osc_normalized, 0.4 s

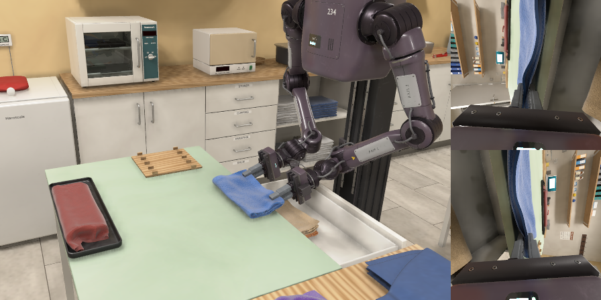R 328 -94 829, 95 0 -31, 31 0 95, 8. L 331 88 828, 95 0 -31, -31 0 -95, 11. Base. Camera 1023 1096 1482, -42 -83 -38, -89 45 2

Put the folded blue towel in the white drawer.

[-0.001, -0.002, 0.003, 0.000, 0.000, 0.000, 0.90, -0.001, -0.002, -0.001, 0.000, 0.005, -0.001, 0.90, 0.000, 0.000, 0.000]
